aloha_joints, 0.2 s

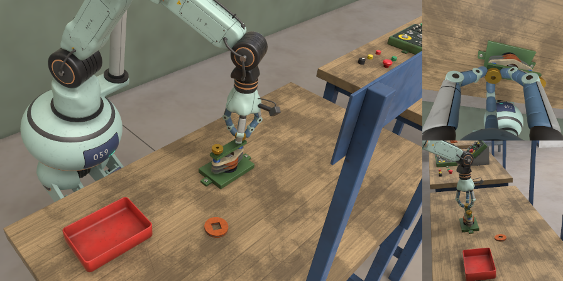R joints -15 20 89 -3 61 132, 487 134 104, 0 1 -100, -44 -90 -1, 24, tips 0 -19 146, 15 15 146, -18 6 146. Torso joints 190. Base. Camera 971 -649 791, -47 63 -61, 78 62 5
[-0.267, 0.344, 1.553, -0.049, 1.061, 2.309, 0.17, 0.000, -0.019, 0.146, 0.015, 0.015, 0.146, -0.018, 0.006, 0.146, 0.190, 0.000, 0.000, 0.000]

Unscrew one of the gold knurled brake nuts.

[-0.268, 0.347, 1.547, -0.053, 1.069, 1.859, 0.06, 0.000, -0.008, 0.141, 0.005, -0.001, 0.138, -0.002, 0.004, 0.139, 0.190, 0.000, 0.000, 0.000]
